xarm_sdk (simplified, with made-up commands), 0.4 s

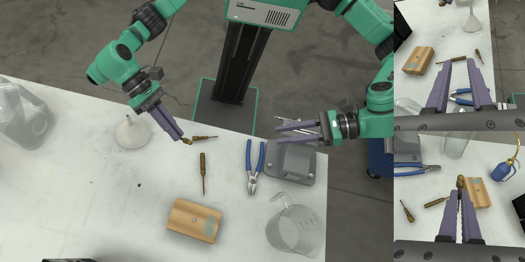R 611 -179 212, 43 72 -55, 90 -38 22, 6. L 551 87 204, 15 -88 -45, -99 -13 -8, 26. Camera 886 -117 836, -43 -2 -90, -19 98 7
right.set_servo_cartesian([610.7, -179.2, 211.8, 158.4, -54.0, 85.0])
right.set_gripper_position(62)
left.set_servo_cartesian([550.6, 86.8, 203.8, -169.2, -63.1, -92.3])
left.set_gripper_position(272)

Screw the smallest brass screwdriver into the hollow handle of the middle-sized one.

right.set_servo_cartesian([591.5, -69.6, 193.7, 138.4, -55.5, 118.5])
right.set_gripper_position(0)
left.set_servo_cartesian([568.4, 77.6, 198.8, -190.1, -69.6, -69.3])
